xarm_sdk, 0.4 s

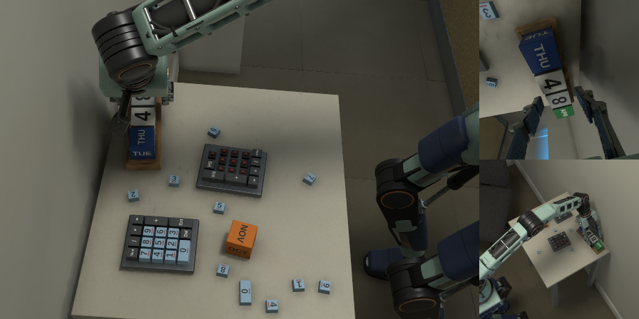R 702 -18 66, 5 -49 -87, 100 10 0, 64. Camera 564 632 800, -4 -58 -81, -100 -3 6
arm.set_servo_cartesian([701.7, -17.9, 65.7, 179.8, 29.3, 95.5])
arm.set_gripper_position(394)

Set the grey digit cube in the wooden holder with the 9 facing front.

arm.set_servo_cartesian([674.6, -2.9, 122.5, 179.4, 23.5, 89.6])
